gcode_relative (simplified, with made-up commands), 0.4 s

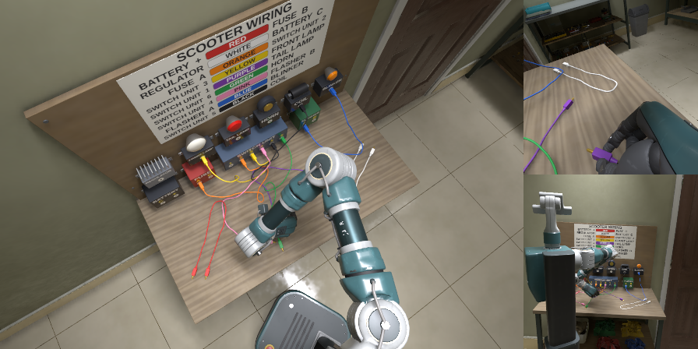R 352 -376 70, 33 -63 -70, -93 -36 -11, 2, tips 17 35 124, 16 57 126, 7 46 62, -10 43 56, -22 42 51. Base. Camera 289 -115 1127, 17 -29 -94, -87 -49 0

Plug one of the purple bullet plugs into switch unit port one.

G91 G1 X63.7 Y21.9 Z-2.5 A1.4 B-2.1 C26.4 S0.0
M100 (thumb) 0.4 1.1 -0.2
M100 (index) 0.4 -1.3 0.1
